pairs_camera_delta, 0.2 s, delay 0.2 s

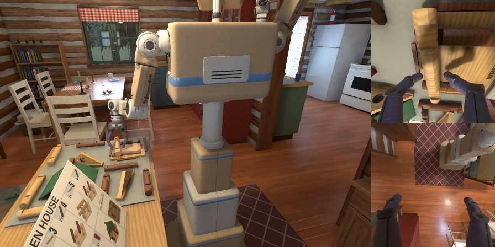R 430 -428 1219, 1 92 40, -97 10 -21, 126, tips 0 -74 146, 0 74 147. L -393 129 1180, -1 99 14, 96 -3 29, 43, tips 0 30 146, 0 -30 146. Base. Camera 635, -1 -92 -40

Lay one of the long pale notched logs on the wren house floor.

R: position x=+0 y=+0 z=+0 index index_x=+0 index_y=+0 index_z=+0 | L: position x=-1 y=-2 z=+1 rotation rx=-0.1 ry=-0.6 rz=-0.5 grip=-6 thumb thumb_x=+0 thumb_y=-5 thumb_z=+0 index index_x=+0 index_y=+5 index_z=+0 | base forward=+0 left=+0 turn_left=+0.0
